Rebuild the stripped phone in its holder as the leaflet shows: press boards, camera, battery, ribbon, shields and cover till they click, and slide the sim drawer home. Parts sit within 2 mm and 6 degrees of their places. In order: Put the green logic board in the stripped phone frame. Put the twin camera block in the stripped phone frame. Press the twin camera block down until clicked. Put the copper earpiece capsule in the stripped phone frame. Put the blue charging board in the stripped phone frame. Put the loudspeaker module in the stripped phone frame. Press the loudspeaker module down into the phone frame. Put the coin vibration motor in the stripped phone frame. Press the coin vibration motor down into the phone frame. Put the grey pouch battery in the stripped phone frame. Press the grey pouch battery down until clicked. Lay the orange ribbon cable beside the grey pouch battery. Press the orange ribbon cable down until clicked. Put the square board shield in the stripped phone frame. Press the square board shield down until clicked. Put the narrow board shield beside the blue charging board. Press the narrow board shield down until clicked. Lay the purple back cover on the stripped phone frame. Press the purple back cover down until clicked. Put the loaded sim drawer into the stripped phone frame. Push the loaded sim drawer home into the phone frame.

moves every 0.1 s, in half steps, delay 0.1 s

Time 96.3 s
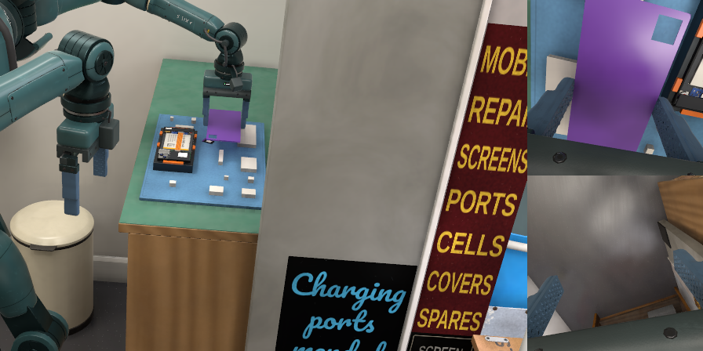C529 R449658508500600500516500599110e405615448 L497707676501600500400501500078e428632696

L403500434
L408500437
L428508449
L456522469
L479524486
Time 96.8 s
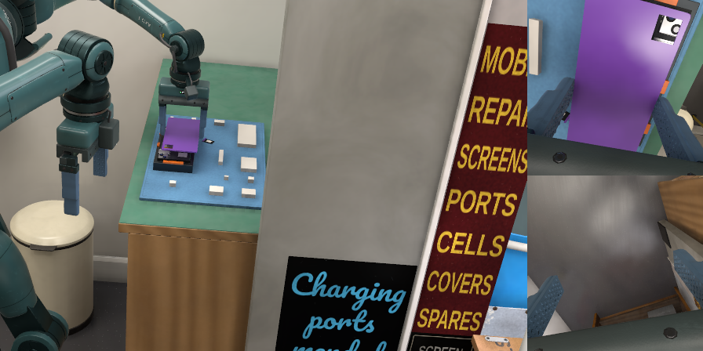C529 R449658508500600500516500599110e405615448 L474708660501600500400501500078e414632702

L493512495
hold
hold
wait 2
L500504500
L500508500
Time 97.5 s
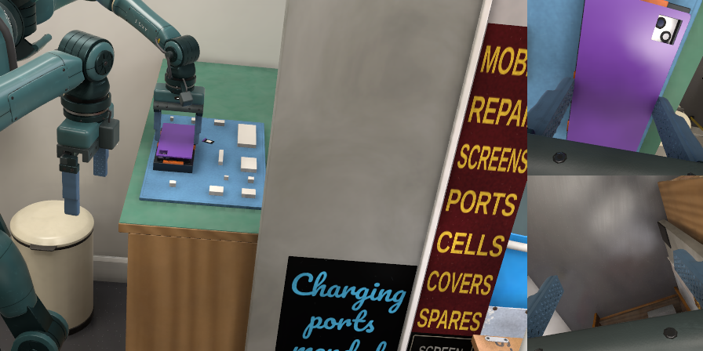C529 R449658508500600500516500599110e405615448 L473710659501600500400501500078e414633702

L500508500
L500506500500500500510
L500504500500500500505
hold
hold
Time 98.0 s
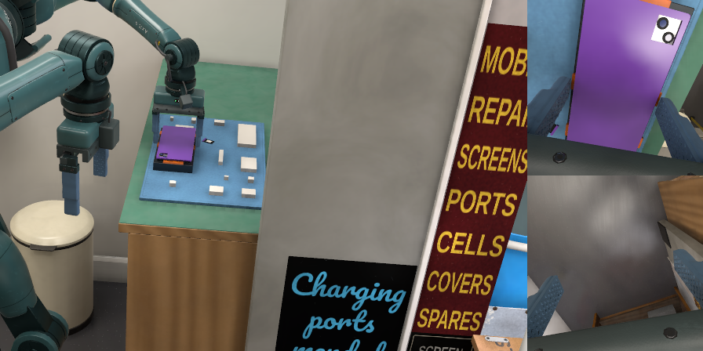C529 R449658508500600500516500599110e405615448 L473712659501600500400501500083e414633702

L500498500
L500494500
L500492500
L500494500
L500496500
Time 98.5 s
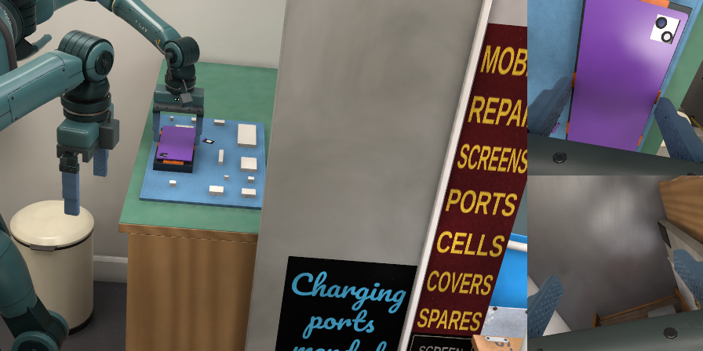C529 R449658508500600500516500599110e405615448 L473711659501600500400501500083e414633702

hold
hold
L500500500500500500463
hold
hold
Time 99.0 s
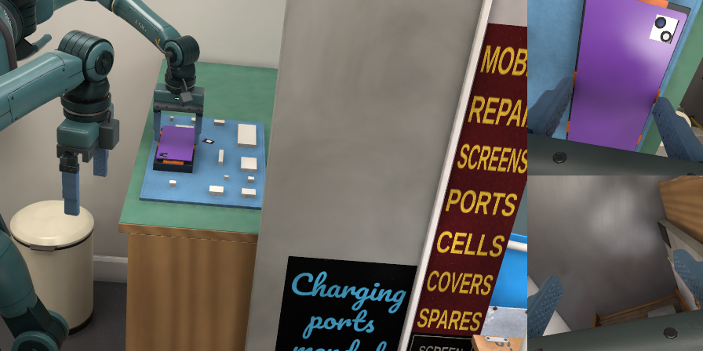C529 R449658508500600500516500599110e405615448 L473710659501600500400501500075e414633702

hold
hold
hold
hold
L500504500
L500508500
